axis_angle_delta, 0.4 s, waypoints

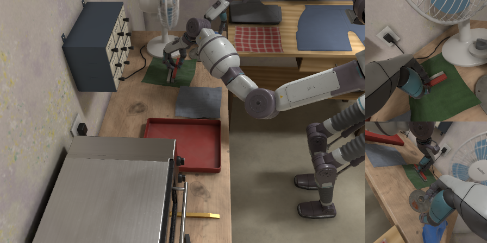R 661 -380 934, 0 -1 -100, 89 45 0, 47, tips 21 24 153, 30 92 155, 6 92 155. L 845 -192 871, -1 0 -100, -100 5 1, 9, tips 22 -43 153, 30 -72 155, 6 -73 154. Base. Camera 677 1075 1855, 8 -67 -74, -100 -7 -4

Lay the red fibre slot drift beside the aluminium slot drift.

right position: 0.0 0.0 0.0; rotation: 0.66 0.75 -0.10 0.3; gripper: 4.7; thumb: 0.0 0.0 0.0; index: 0.0 0.0 0.0; middle: 0.0 0.0 0.0
left position: 0.0 0.0 -1.4; gripper: 0.0; thumb: 0.2 -1.9 -0.7; index: -0.1 1.3 -0.5; middle: 0.1 0.5 -0.2
base: 0.0 0.0 0.0
